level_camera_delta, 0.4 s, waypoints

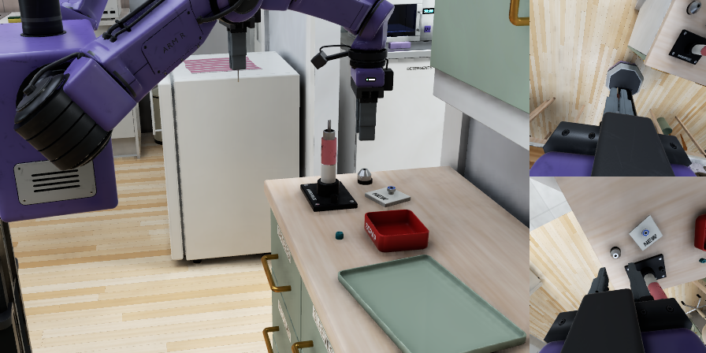R 183 359 1155, 1 100 0, -2 0 -100, 38. L -58 251 1272, 0 100 0, 29 0 -96, 5. Base. Camera 467, -1 36 93, 100 2 0

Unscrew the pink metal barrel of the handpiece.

R437413442501541500500 L500500500500500500495 B500500500
